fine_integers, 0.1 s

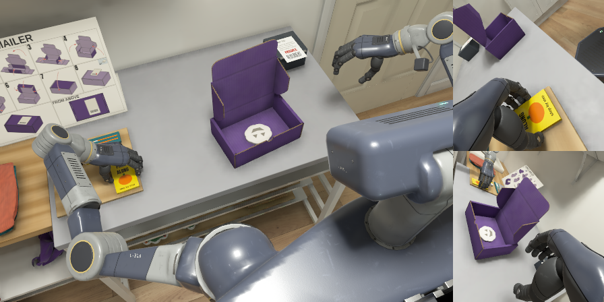R 486 -274 1016, 15 21 -97, 58 77 26, 58, tips 15 10 124, 21 83 125, 4 83 125, -12 84 122, -27 86 109. L 519 388 825, 0 1 -100, -2 100 1, 62, tips 16 -11 125, 21 -87 125, 4 -89 126, -13 -85 122, -26 -82 111. Base. Camera -72 270 1715, 53 -17 -83, -34 -94 -2
48627,-27409,101638,9605,28802,3773,5789,1500,1039,12396,2114,8326,12513,423,8329,12478,-1244,8420,12175,-2731,8552,10900,51947,38809,82543,-257,31373,131,6213,1563,-1093,12472,2105,-8669,12544,404,-8943,12554,-1289,-8484,12153,-2643,-8238,11096,0,0,0

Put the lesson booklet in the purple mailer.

48639,-27342,101659,9605,28805,3764,5766,1496,1037,12392,2077,8265,12514,420,8323,12482,-1233,8424,12182,-2738,8552,10899,51965,38834,85261,-272,31365,50,4587,1536,-2169,12362,2101,-7800,12545,404,-8523,12552,-1266,-8275,12148,-2744,-8410,10902,-16,2,1
